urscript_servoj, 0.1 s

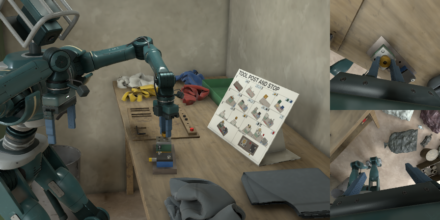R joints 135 81 -102 127 -64 111 -130, 289 -331 1059, 0 0 -100, 0 -100 0, 110. L joints 105 33 -111 97 -79 77 109, 473 137 894, 0 0 -100, 75 -66 0, 28. Torso joints 330. Base. Camera 857 -1369 1519, -24 92 -32, 97 25 0
servoj([2.3580, 1.4183, -1.7759, 2.2217, -1.1100, 1.9447, -2.2617]) # right
rq_move(0) # right
servoj([1.8338, 0.5782, -1.9299, 1.7009, -1.3795, 1.3360, 1.9044]) # left
rq_move(189) # left
set_torso([0.330])
set_base([0.000, 0.000, 0.0000])

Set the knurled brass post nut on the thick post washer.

servoj([1.8311, 0.5794, -1.9319, 1.7061, -1.3815, 1.3321, 1.9078]) # left
rq_move(252) # left
set_base([0.000, 0.000, -0.0002])
